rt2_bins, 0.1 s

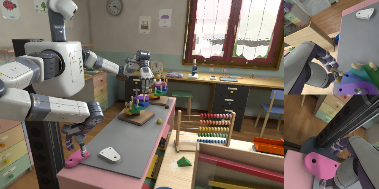R 219 -314 853, 0 0 -100, -84 54 0, 67, tips 15 6 124, 24 88 126, 7 88 126, -10 40 66, -21 39 59. L 493 58 1010, 1 -3 -100, -25 97 -3, 5, tips 15 -36 124, 24 -56 126, 6 -56 125, -10 -43 56, -22 -41 51. Base. Camera 513 -939 1322, -3 95 -32, 100 3 1

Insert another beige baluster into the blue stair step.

0 128 128 126 128 128 128 76 128 128 128 128 128 128 128 128 128 128 128 128 128 128 128 128 128 126 130 129 126 255 128 128 128 128 128 128 128 128 128 128 128 128 128 128 128 128 128 128
